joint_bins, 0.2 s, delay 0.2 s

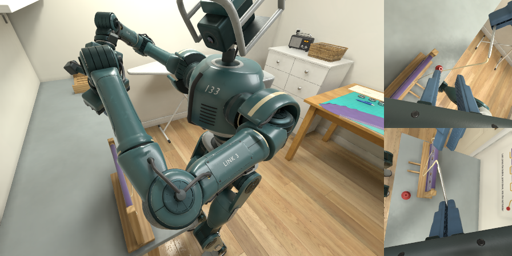R joints 113 73 -79 121 -65 79 -58, 390 -211 422, 33 47 -82, 83 27 49, 2. L joints 88 15 -59 101 -83 86 27, 388 -80 392, -2 -56 -83, -86 -42 31, 26. Torso joints 439. Base. Camera 413 451 685, -40 -69 -60, -87 48 3

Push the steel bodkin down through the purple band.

112 128 123 132 126 104 116 1 125 124 123 130 121 122 136 61 128 128 128 128
